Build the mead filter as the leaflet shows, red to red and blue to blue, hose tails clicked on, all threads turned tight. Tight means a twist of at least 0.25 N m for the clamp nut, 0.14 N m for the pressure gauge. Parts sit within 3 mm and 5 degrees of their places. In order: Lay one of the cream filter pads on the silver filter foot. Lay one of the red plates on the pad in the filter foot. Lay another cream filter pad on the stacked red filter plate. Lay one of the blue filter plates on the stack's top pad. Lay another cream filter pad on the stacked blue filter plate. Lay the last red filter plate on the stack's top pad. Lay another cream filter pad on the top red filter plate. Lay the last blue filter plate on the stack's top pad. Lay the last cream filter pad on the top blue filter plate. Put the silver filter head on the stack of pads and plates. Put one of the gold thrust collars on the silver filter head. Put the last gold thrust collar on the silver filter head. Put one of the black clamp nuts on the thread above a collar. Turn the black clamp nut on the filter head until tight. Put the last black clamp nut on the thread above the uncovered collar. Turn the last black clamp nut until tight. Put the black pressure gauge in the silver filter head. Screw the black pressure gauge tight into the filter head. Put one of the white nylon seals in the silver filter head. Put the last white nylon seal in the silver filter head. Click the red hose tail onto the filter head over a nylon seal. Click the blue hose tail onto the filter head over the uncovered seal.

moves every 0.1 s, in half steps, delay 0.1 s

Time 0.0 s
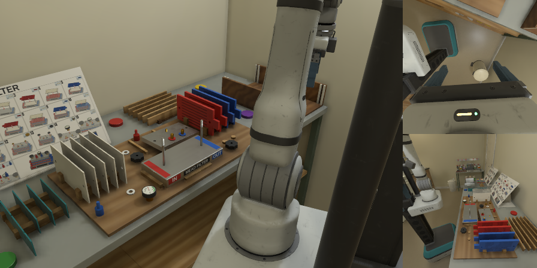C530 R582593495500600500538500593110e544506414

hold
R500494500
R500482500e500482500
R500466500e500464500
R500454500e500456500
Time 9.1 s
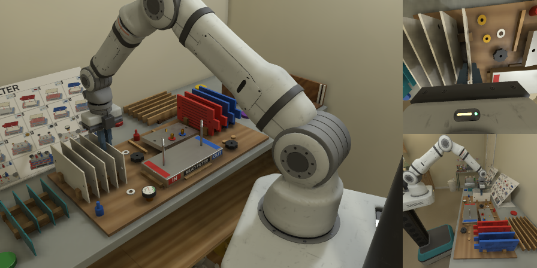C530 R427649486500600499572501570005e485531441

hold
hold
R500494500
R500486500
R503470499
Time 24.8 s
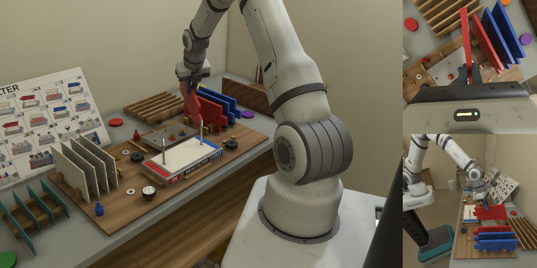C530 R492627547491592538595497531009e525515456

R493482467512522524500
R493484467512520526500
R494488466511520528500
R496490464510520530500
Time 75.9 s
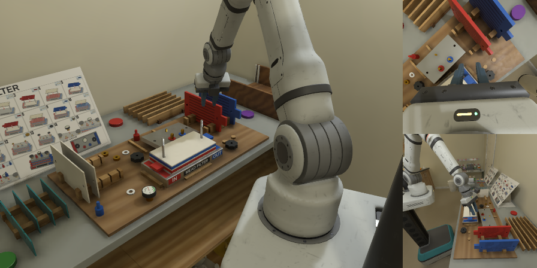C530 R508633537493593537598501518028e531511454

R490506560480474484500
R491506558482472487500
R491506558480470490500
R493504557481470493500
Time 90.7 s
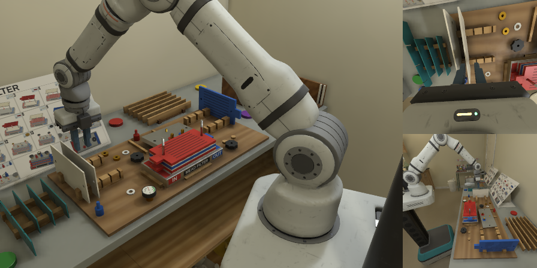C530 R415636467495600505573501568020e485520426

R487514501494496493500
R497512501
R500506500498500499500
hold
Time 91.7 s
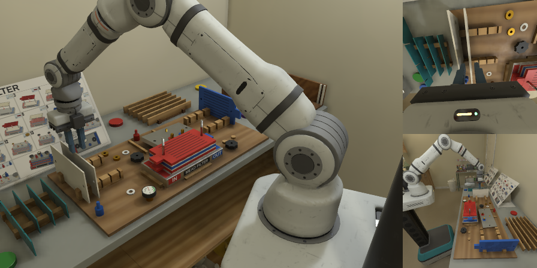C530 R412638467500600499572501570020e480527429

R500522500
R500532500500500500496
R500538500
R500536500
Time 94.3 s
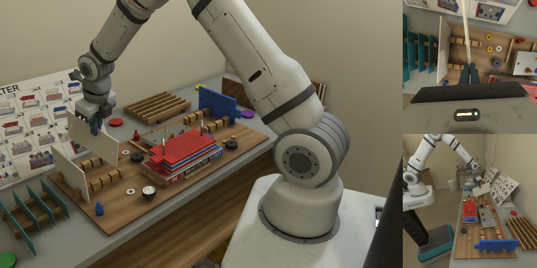C530 R425630479479596521550492586003e493513428

R549472534524474511500
R553474535524476509500
R554478533526476510500
R553480529526474510500
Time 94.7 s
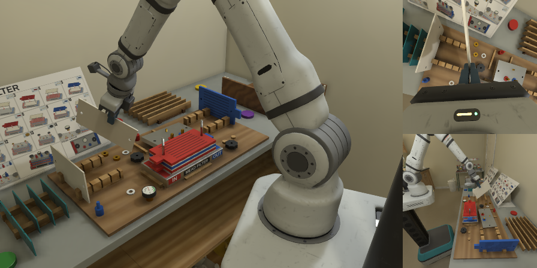C530 R436624487466588533535479592003e504505427

R556480528527474508500
R558482528528476506500
R557486526528476504500
R557490524531476503500
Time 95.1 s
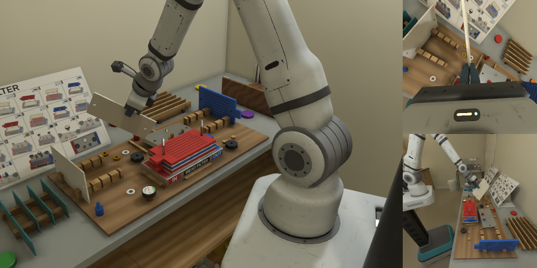C530 R448620492454578542519462591003e513500427

R557494519531478503500
R556496517531478503500
R554500514532480501500
R555504512532480501500
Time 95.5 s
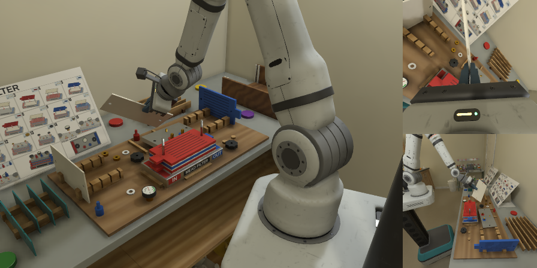C530 R460619496444566550504442581003e520499429

R554506510532480501500
R553510507531482503500
R552512505533484504500
R550514504535486505500
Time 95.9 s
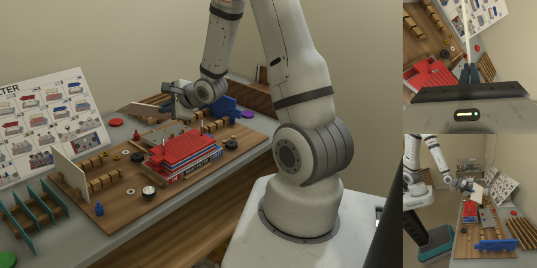C530 R472621498436553556495424565003e524501436

R548516503536488505500
R549520501536490505500
R547522501536492505500
R546522498538496506500
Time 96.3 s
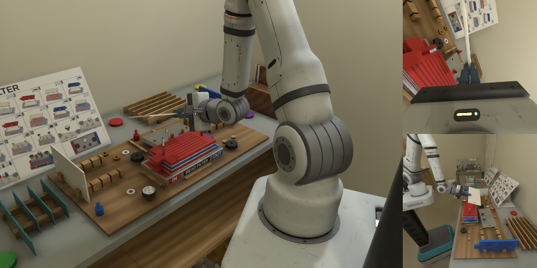C530 R483624498430535562492409542003e527509450

R544522497538500508500
R540524496538500508500
R536524496534502506500
R531524497528504504500
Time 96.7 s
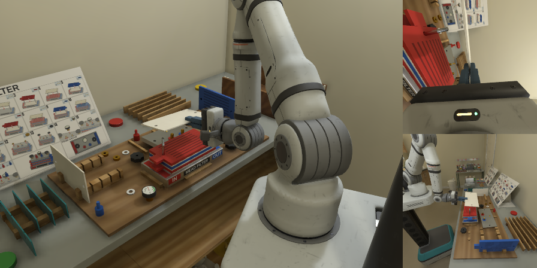C530 R492630497428514568496401515003e530527468

R520522497518504503500
R511518498510502502500
R503512499
R501506498
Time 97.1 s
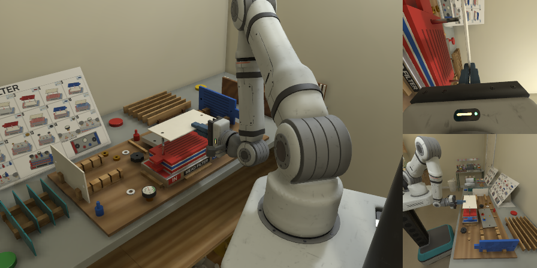C530 R496634497430504571498400503003e532541477

hold
R500500500
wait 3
R500502500
R501504498
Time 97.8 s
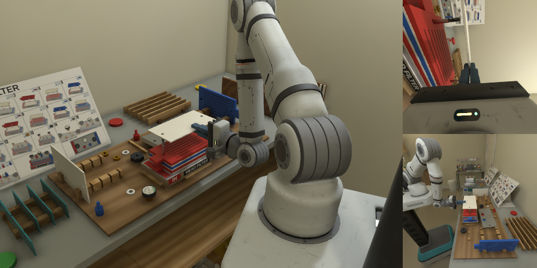C530 R496635497430504571498400503003e532542478

R501510498
R501514498
R500514500499500502500
R498512499
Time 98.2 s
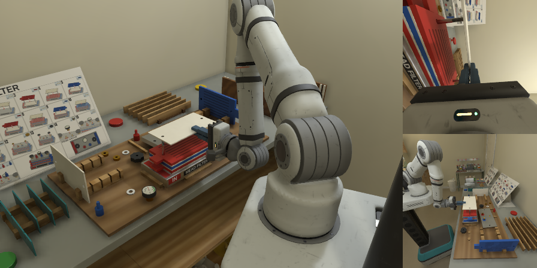C530 R496637496430504571498400503003e532544479

R500508500
R500504500
hold
hold
R500506500499500497500
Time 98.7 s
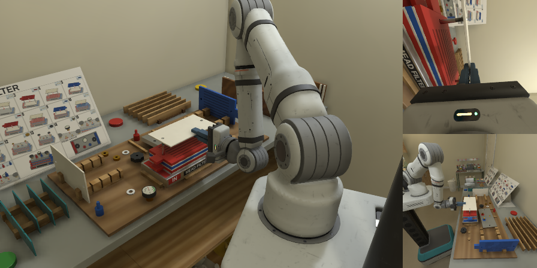C530 R496639496430504571498400503003e532547480

R500514500497500497500
R500528500494500493500
R500540500492500493500
R500538500492500493500
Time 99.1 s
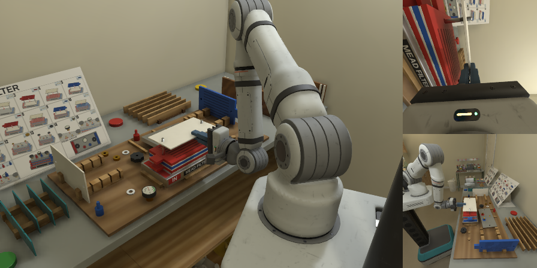C530 R496642496430507571496400506003e532548480

R498530499494500493500
R498518499496500494500
R500508500
R500502500
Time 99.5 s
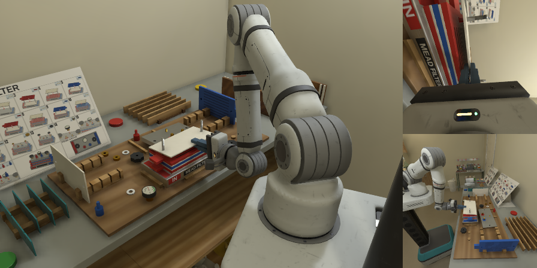C530 R496649496430514570491401510003e531551481

hold
hold
R500498500500500500510
R500500500500500500508
R500500500
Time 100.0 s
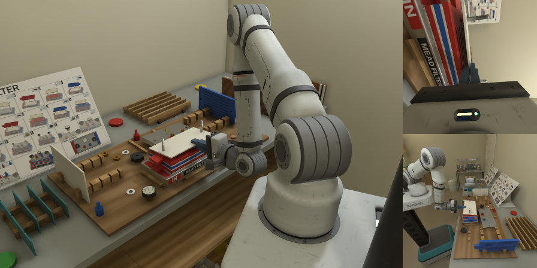C530 R496649496430514570490401511003e531551481

hold
hold
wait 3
R503500497
R507500494
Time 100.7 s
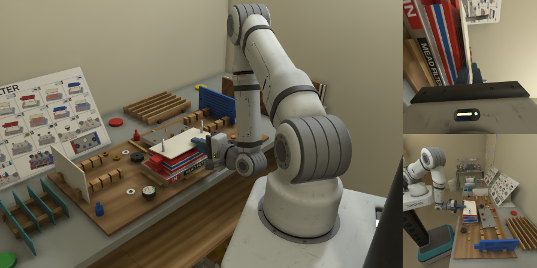C530 R496649496430514570490401511011e531551481

R516498485
R527498478497500501500
R535494486491504501500
R539486500485506499504
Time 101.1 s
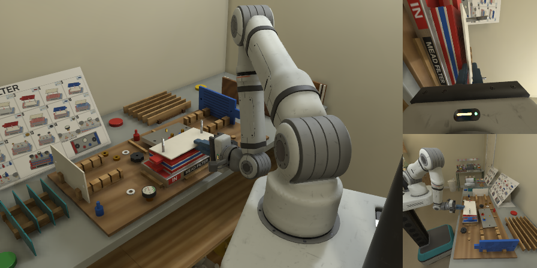C530 R498649494430515570490401511011e535552482

R539480521477510498500
R538476540471516498508
R536474552470518495500
R532476557470518495503
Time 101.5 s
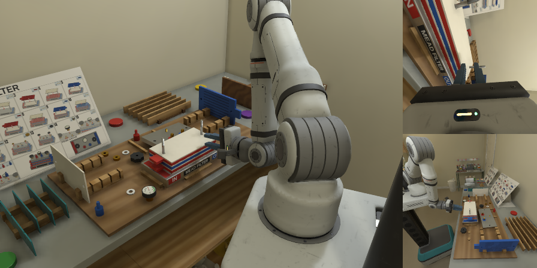C530 R507645497436527572491404528019e543539478

R529478564470520495500
R525480569470522495504
R521482574471524493500
R518486577472526494500
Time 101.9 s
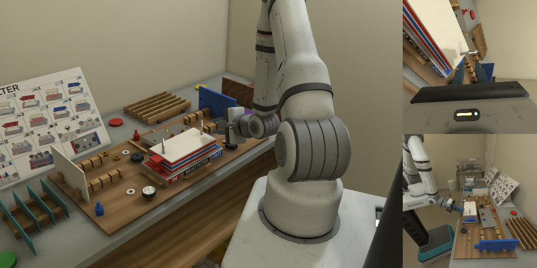C530 R514640511448545573494413549026e545521466

R513488578474526495500
R511492579474528495500
R508494576474528495500
R507494573476528495503
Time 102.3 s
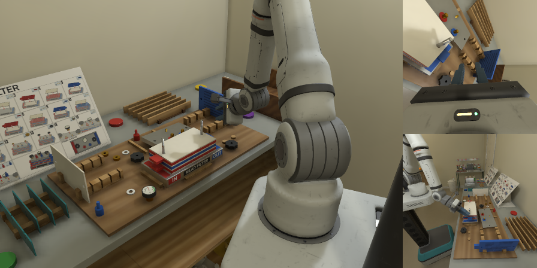C530 R517638528464561571503425566026e542513458

R508496569475528497500
R507498567475528497500
R506498562477530498500
R507498560477530500500
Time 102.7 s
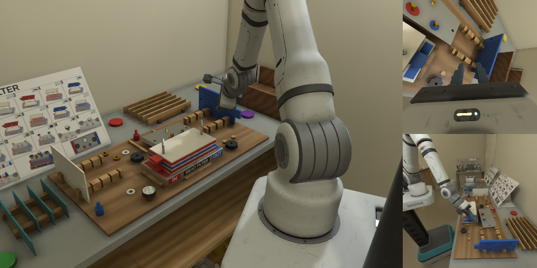C530 R518637544479574564516438577029e539513458

R505498555476528502500
R507498554476526502500
R508498552476528502500
R509498550475528503500
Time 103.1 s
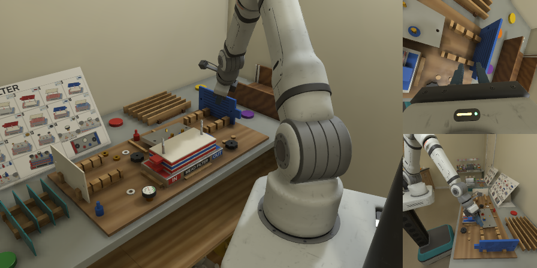C530 R519637554490583555532451581029e537518463

R507498550476526506500
R506498547476526508500
R506498545474526507500
R505498544473524509500
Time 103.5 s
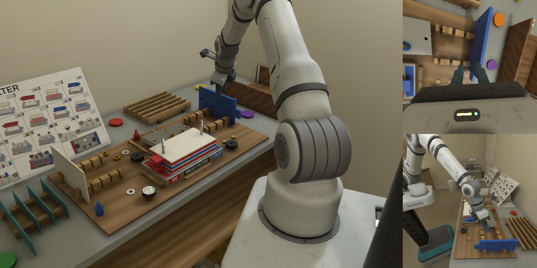C530 R521636567496593538552470580029e537527470

R505498544475522510500
R504498540474520512500
R502500535477516510500
R502502529481512510500
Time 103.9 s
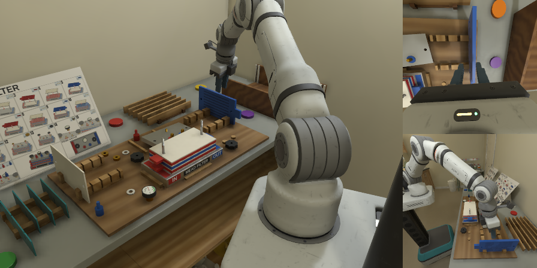C530 R522636576494598519567490574029e538543479

R503508516489508507500
R502514507
R499512502499500502500
R499508502
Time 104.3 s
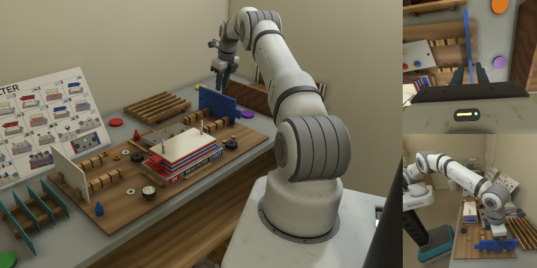C530 R522638580490599510571500570029e539556484

hold
hold
hold
hold
hold
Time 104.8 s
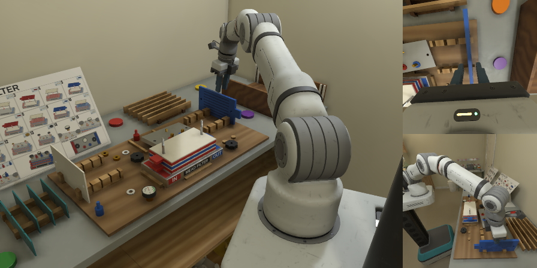C530 R522639580489599510571501570029e539557485

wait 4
R500504500
R500508500500502500497
R500520500501502498500
R500532500
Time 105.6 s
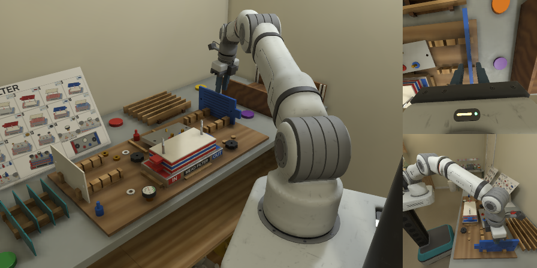C530 R522640580490599510572500570027e539557485

R498540499500500500497
R499536502500500500496
R500524500
R500512500
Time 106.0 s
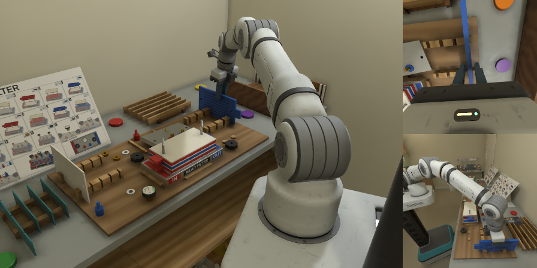C530 R522648580490599510572500570022e539561486

R500504500
hold
R501500498500500500478
hold
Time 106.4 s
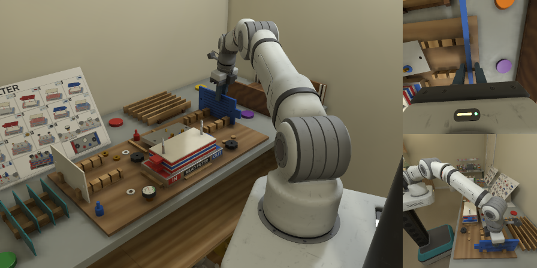C530 R522649580490599510572500570017e539563486

hold
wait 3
R500494500
R500486500
R500468500
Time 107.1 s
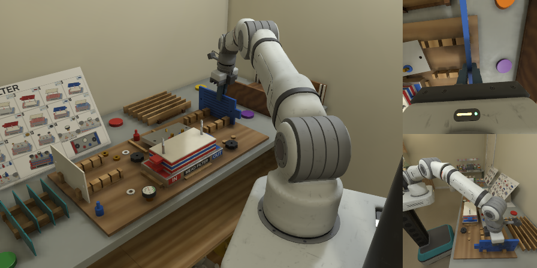C530 R522649580490599510572500570009e539562486

R500454500503500499500
R500452496510496495500
R497460490515490493500
R496472481521486489500
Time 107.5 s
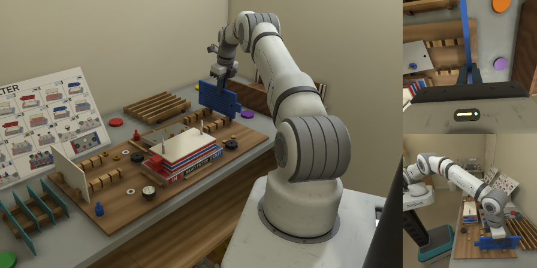C530 R522641580492599513571497570009e538555484

R496484477526484488500
R494486472528480489500
R494484470528478489500
R494484470527478491500
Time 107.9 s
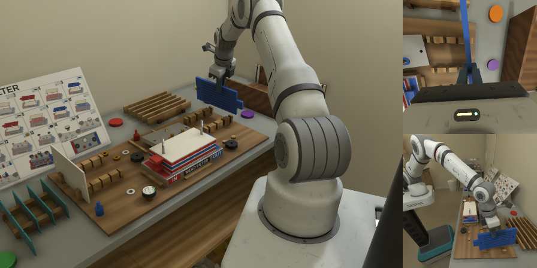C530 R521637575497595530561478576009e536537476

R492486469526476493500
R491486467526476493500
R490484464526476495500
R489484462525474497500
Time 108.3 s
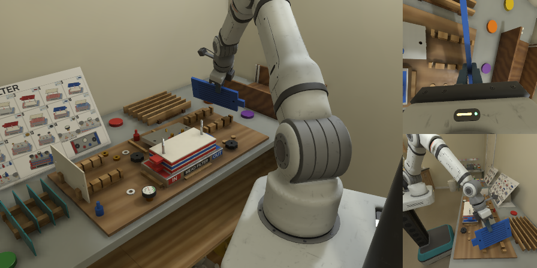C530 R519634569496587548545458579009e536525468

R490484460524474498500
R488486457525474501500
R487486455525474503500
R488488453523472502500
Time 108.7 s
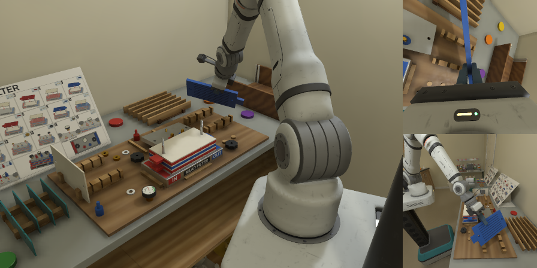C530 R517631560486577562529443577009e537517461

R487488450523472502500
R485488445524472505500
R483490444523472507500
R483492442521472506500
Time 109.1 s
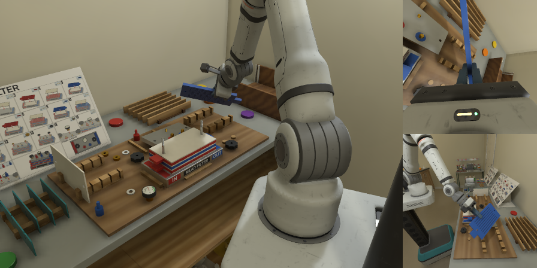C530 R514628549471565570515430570009e539512457

R485492443522472504500
R482494440524470505500
R481498437523472507500
R481500437523472507500
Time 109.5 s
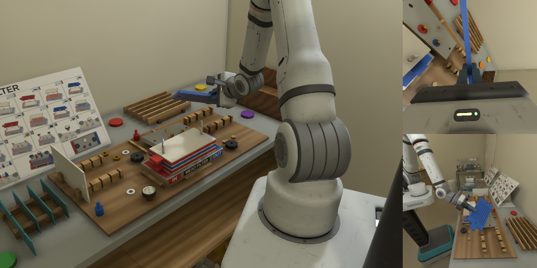C530 R510627536453551572503420559009e542511456

R481500437525474507500
R480502435525474507500
R480506435528476506500
R478506434529478507500
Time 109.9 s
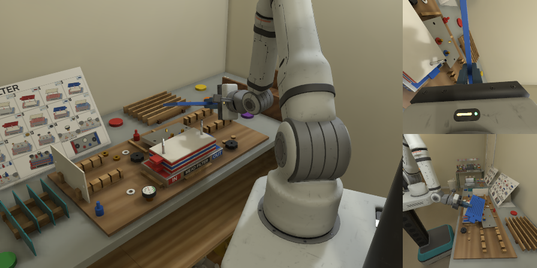C530 R506627522437536569497410544009e544515461

R478508434529478507500
R478510434529480507500
R477512436531484508500
R479514443529488507500
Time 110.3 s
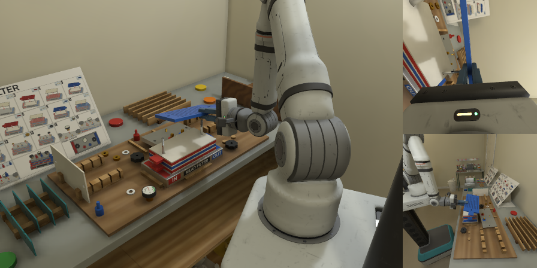C530 R501629508426518564495403522009e545525469

R484514453523492507500
R490514470515494506500
R497516486507496503500
R499512497
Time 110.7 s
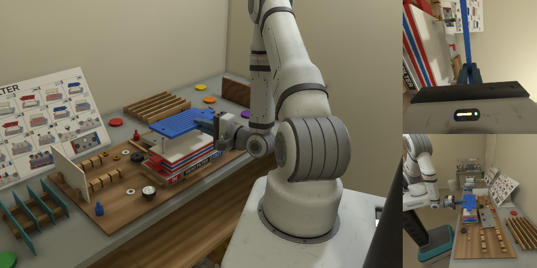C530 R497632498421505561498400505009e542537477

R500504500
hold
hold
R500498500502500501500
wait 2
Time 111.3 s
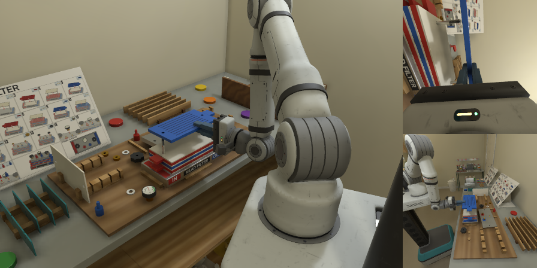C530 R497634497420504560498400504009e542540478

hold
R500502500
R500504500
R499508502500502500500
R499510502
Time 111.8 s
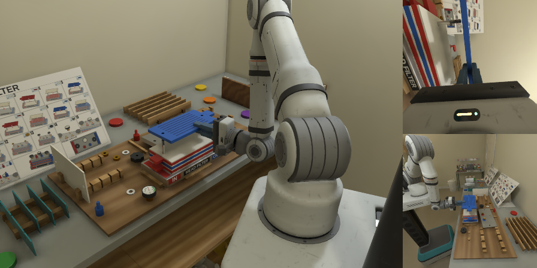C530 R497635497420504560498400503009e542540479

R497512501
R500512500502500501500
R500508500
hold
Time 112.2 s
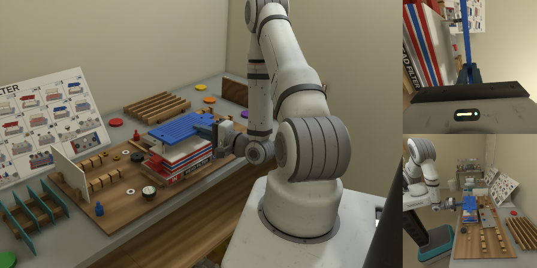C530 R497637498421504561498400503009e541543480

R500500500
hold
hold
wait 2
R501510498497500497500
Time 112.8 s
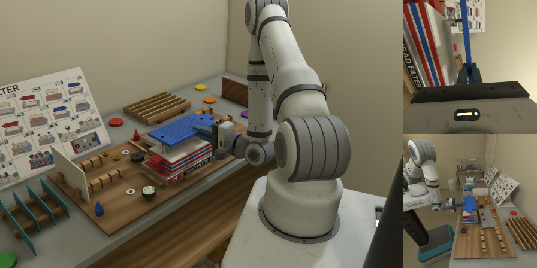C530 R497638498421504561498400503009e541544480

R501522498496500494500
R500534500492500493500
R500540500490500492500
R500530500492500493500
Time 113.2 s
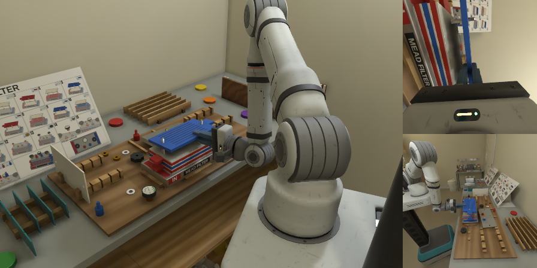C530 R497644498421510561493401508009e541546481

R500516500
hold
hold
R501498498500500500500
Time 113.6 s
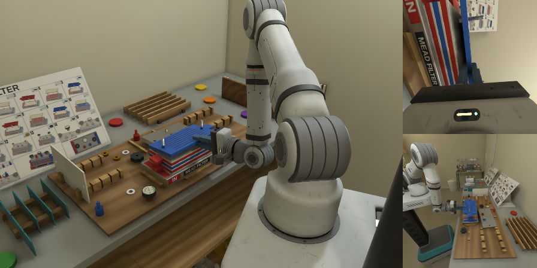C530 R497647498422514560490401510009e541547481

hold
R501500498500500500510
R501500498500500500508
hold
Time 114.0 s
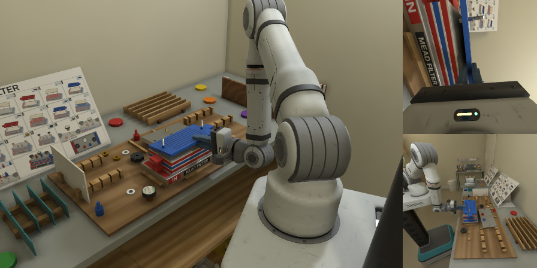C530 R497647498422514560490401511009e541547481

hold
hold
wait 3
R504500500
R508500495
